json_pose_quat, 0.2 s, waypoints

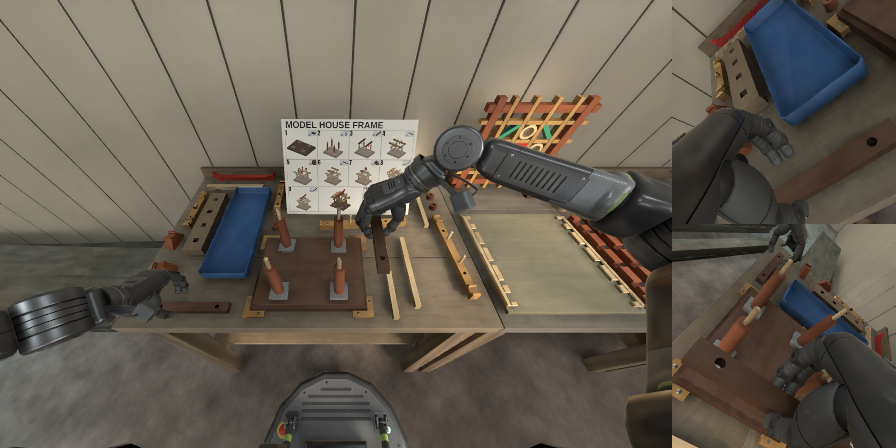R 420 -92 964, -1 0 -100, -1 100 0, 19, tips 15 29 124, 24 63 125, 7 63 125, -10 42 56, -22 42 51. L 317 382 830, 0 1 -100, -100 0 0, 42, tips 15 -18 125, 24 -75 125, 7 -75 125, -10 -40 66, -21 -39 59. Base. Head 0 45. Camera 105 1 1349, 66 0 -75, 0 -100 0
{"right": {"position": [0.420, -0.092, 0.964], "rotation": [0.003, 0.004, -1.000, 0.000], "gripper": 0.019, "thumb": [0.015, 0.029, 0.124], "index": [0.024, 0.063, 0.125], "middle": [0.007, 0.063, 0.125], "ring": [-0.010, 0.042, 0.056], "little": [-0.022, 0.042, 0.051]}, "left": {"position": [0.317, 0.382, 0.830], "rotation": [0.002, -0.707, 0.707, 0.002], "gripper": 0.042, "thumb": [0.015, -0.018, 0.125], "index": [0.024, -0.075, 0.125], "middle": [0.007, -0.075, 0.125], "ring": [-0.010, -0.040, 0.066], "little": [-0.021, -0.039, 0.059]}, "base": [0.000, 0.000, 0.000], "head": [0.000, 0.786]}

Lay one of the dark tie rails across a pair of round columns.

{"right": {"position": [0.420, -0.044, 0.990], "rotation": [0.001, 0.003, -1.000, -0.001], "gripper": 0.004, "thumb": [0.016, 0.042, 0.121], "index": [0.023, 0.056, 0.124], "middle": [0.006, 0.058, 0.123], "ring": [-0.010, 0.043, 0.056], "little": [-0.021, 0.041, 0.051]}, "left": {"little": [-0.021, -0.040, 0.058]}, "head": [-0.001, 0.783]}
